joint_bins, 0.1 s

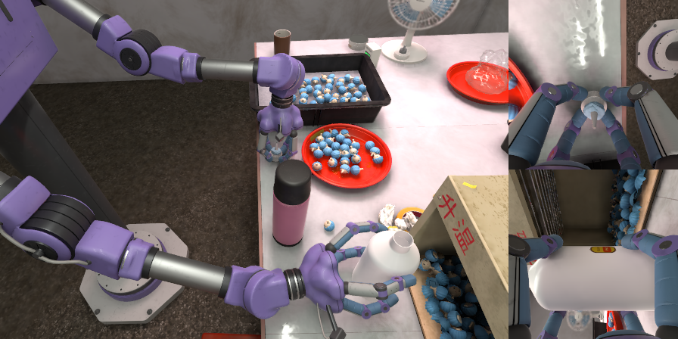R joints 34 13 39 -50 30 -92, 900 -373 103, 98 17 0, -12 70 -71, 129, tips 0 -75 179, 73 -2 179, -2 73 179, -72 3 179. L joints 48 -16 41 35 -114 89, 700 35 21, -7 -12 -99, -77 -63 13, 35, tips 0 28 179, 26 1 179, -1 -27 178, -28 0 179. Camera 646 -629 730, -2 65 -76, 100 -2 -4

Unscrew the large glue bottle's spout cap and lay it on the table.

128 128 128 128 128 128 173 128 126 128 130 128 128 128 130 128 126 128 128 128 128 128 128 128 128 51 128 130 128 130 128 128 128 126 128 126 128 128
